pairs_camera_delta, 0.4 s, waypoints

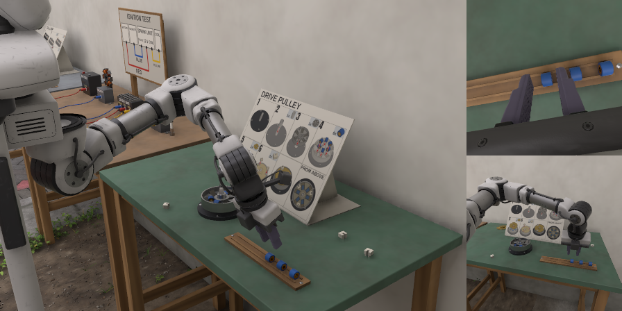R 86 191 1174, 34 76 55, 59 28 -76, 29. Base. Camera 676, -4 -93 -37

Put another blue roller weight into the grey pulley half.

position x=+0 y=+29 z=+11 rotation rx=+0.0 ry=+0.7 rz=+0.3 | base forward=+0 left=+0 turn_left=+0.0
